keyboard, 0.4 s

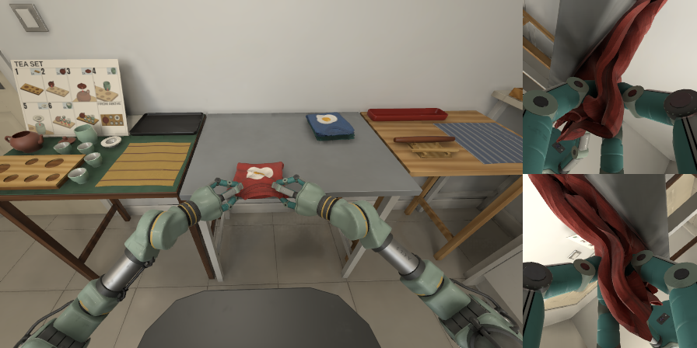R 47 448 448, -73 20 66, -59 31 -74, 4, tips 0 -11 143, 10 5 143, -8 3 142. L -71 447 441, 64 20 74, -67 -32 67, 4, tips 0 9 144, 10 -6 145, -9 -2 144. Base. Camera 486, 0 67 75, 100 0 0

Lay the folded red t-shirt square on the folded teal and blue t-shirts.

R> r10 w5 k5 q2 z12 L> a1 r11 w2 k5 q2 z20
